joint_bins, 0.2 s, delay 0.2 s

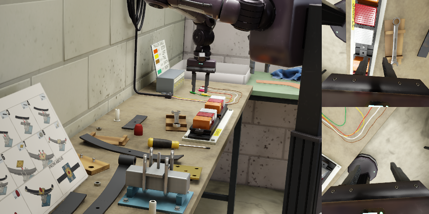R joints 99 78 -104 115 -84 -1 -39, 393 -357 167, 0 0 -100, -22 -97 0, 79. L joints 103 35 -113 127 -71 -1 124, 346 113 147, 0 0 -100, 82 57 0, 37. Torso joints 824. Base. Camera -994 1698 609, 68 -69 -25, -71 -71 5

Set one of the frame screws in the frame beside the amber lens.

129 128 128 128 127 128 128 182 137 165 117 138 122 125 105 55 127 128 128 128
